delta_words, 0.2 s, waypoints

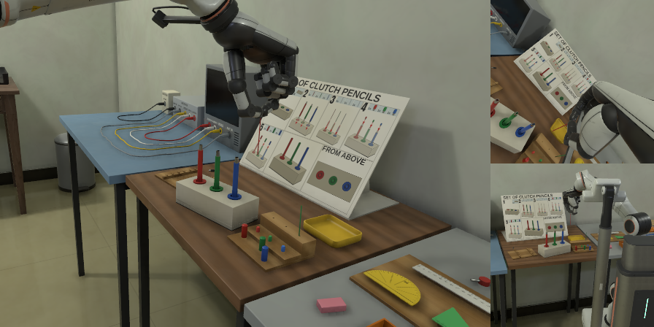R 45 157 742, 23 97 -6, 71 -13 69, 0, tips 25 56 154, 27 75 157, 9 63 94, -14 59 85, -31 58 76. Camera 388, 2 32 95, 100 -6 0

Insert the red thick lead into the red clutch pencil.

R left 36 up 7 away 32 tipaway 0t501503499i501498498m500500500r500500500l500500501
